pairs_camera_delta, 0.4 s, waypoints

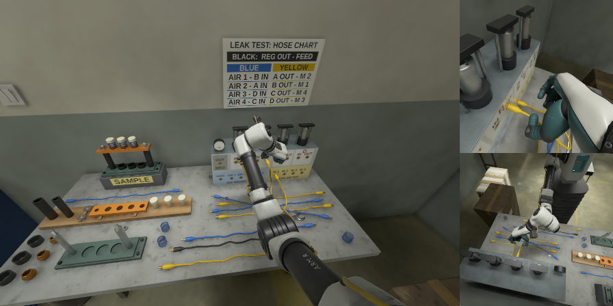R 189 22 755, -6 52 85, 99 -7 11, 18, tips 17 23 106, 17 70 107, 7 44 74, -10 40 66, -21 40 59. Base. Head -22 33. Camera 1498, 1 -83 -56

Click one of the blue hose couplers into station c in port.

position x=-3 y=+0 z=-1 rotation rx=+0.0 ry=+0.1 rz=-0.1 grip=-1 thumb thumb_x=+0 thumb_y=+0 thumb_z=+0 index index_x=+0 index_y=+0 index_z=+0 middle middle_x=+0 middle_y=+0 middle_z=+0 ring ring_x=+0 ring_y=+0 ring_z=+0 little little_x=+0 little_y=+0 little_z=+0 | base forward=-7 left=-33 turn_left=+0.0
